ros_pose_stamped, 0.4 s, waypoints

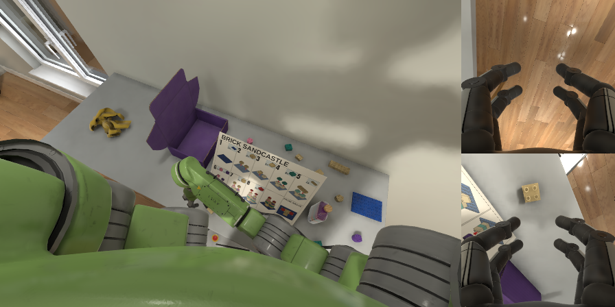R 264 168 104, -4 -3 -100, -72 70 1, 45, tips 18 -31 146, 18 31 147, -18 31 147, -18 -31 147. L 36 506 221, 0 0 -100, -100 0 0, 46, tips 18 31 147, 18 -31 147, -18 -31 147, -18 31 147. Base. Camera 94 14 880, 45 8 -89, 17 -98 0
right_pose: {position: {x: 0.2643, y: 0.1676, z: 0.1038}, orientation: {x: 0.389, y: -0.921, z: 0.007, w: 0.025}}
right_gripper: {position: 0.0455}
right_thumb: {thumb_x: 0.0184, thumb_y: -0.0306, thumb_z: 0.1464}
right_index: {index_x: 0.0184, index_y: 0.0309, index_z: 0.1468}
right_middle: {middle_x: -0.0184, middle_y: 0.0309, middle_z: 0.1468}
right_ring: {ring_x: -0.0184, ring_y: -0.0309, ring_z: 0.1468}
left_pose: {position: {x: 0.0365, y: 0.5060, z: 0.2207}, orientation: {x: 0.706, y: -0.708, z: 0.000, w: 0.001}}
left_gripper: {position: 0.0456}
left_thumb: {thumb_x: 0.0184, thumb_y: 0.0309, thumb_z: 0.1465}
left_index: {index_x: 0.0184, index_y: -0.0308, index_z: 0.1466}
left_middle: {middle_x: -0.0184, middle_y: -0.0308, middle_z: 0.1466}
left_ring: {ring_x: -0.0184, ring_y: 0.0309, ring_z: 0.1466}
base: {forward: 0.0000, left: 0.0000, turn_left: 0.000}

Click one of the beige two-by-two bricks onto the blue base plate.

right_pose: {position: {x: 0.2445, y: 0.1395, z: 0.0841}, orientation: {x: 0.446, y: -0.895, z: 0.002, w: 0.003}}
right_gripper: {position: 0.0452}
right_thumb: {thumb_x: 0.0184, thumb_y: -0.0299, thumb_z: 0.1463}
right_index: {index_x: 0.0184, index_y: 0.0310, index_z: 0.1467}
right_middle: {middle_x: -0.0184, middle_y: 0.0310, middle_z: 0.1467}
right_ring: {ring_x: -0.0184, ring_y: -0.0310, ring_z: 0.1467}
left_pose: {position: {x: 0.0357, y: 0.5048, z: 0.2214}, orientation: {x: 0.705, y: -0.709, z: 0.000, w: 0.000}}
left_gripper: {position: 0.0459}
left_thumb: {thumb_x: 0.0184, thumb_y: 0.0305, thumb_z: 0.1461}
left_index: {index_x: 0.0184, index_y: -0.0311, index_z: 0.1466}
left_middle: {middle_x: -0.0184, middle_y: -0.0311, middle_z: 0.1466}
left_ring: {ring_x: -0.0184, ring_y: 0.0312, ring_z: 0.1466}
base: {forward: -0.0002, left: -0.0003, turn_left: 0.000}
